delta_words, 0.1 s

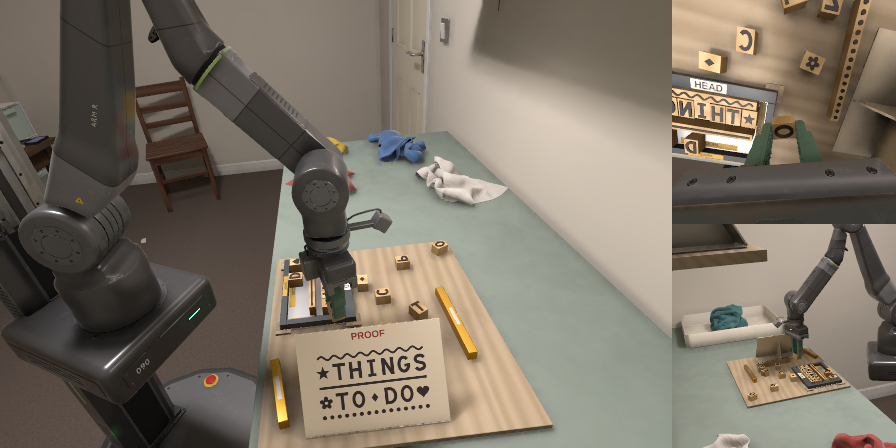R -40 440 453, 0 100 0, 34 0 -94, 28. Base. Camera 519, -5 53 85, 100 9 0

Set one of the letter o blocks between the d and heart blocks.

R left 23 up 4 away 42 ccw 20 close 2 B500500500
